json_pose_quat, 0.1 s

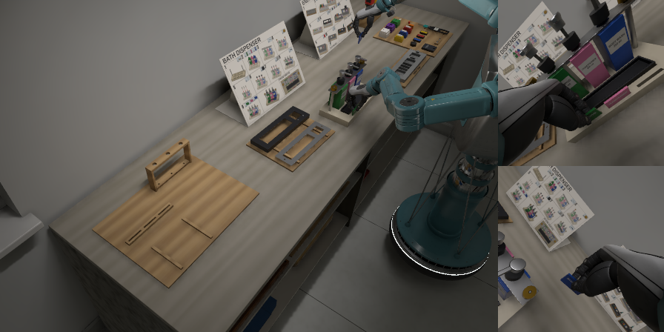R 619 -213 244, 0 0 -100, 100 0 0, 0, tips 15 39 125, 24 55 126, 6 55 125. L 541 53 57, -3 -5 -100, -98 18 2, 0, tips 15 -38 125, 25 -53 126, 7 -54 125. Base. Camera 377 1516 1139, 28 -64 -72, -91 -41 1
{"right": {"position": [0.619, -0.213, 0.244], "rotation": [0.001, 0.709, 0.706, 0.001], "gripper": 0.000, "thumb": [0.015, 0.039, 0.125], "index": [0.024, 0.055, 0.126], "middle": [0.006, 0.055, 0.125]}, "left": {"position": [0.541, 0.053, 0.057], "rotation": [0.025, 0.641, -0.767, 0.010], "gripper": 0.000, "thumb": [0.015, -0.038, 0.125], "index": [0.025, -0.053, 0.126], "middle": [0.007, -0.054, 0.125]}, "base": [0.000, 0.000, 0.000]}

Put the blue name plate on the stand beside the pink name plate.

{"right": {"position": [0.620, -0.213, 0.244], "thumb": [0.016, 0.046, 0.123], "index": [0.023, 0.052, 0.124], "middle": [0.006, 0.051, 0.124]}, "left": {"position": [0.540, 0.052, 0.052], "rotation": [0.013, 0.641, -0.767, 0.001], "thumb": [0.016, -0.045, 0.123], "index": [0.024, -0.050, 0.124], "middle": [0.006, -0.051, 0.123]}}
